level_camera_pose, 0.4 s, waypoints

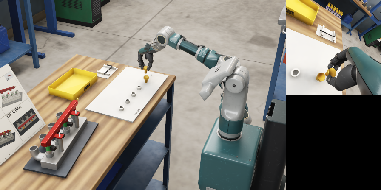R 21 964 1762, 0 100 0, -74 0 68, 17, tips 15 29 124, 25 59 125, 6 63 125, -10 41 58, -21 41 52. Base. Camera 1053, 0 54 84, 100 -1 0
R505741691500600500426500568017t500500500i500500500m500500500r500500500l500500500 B500500500

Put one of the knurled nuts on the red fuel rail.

R491736668499600500412500547002t503528490i497486495m500485494r500501499
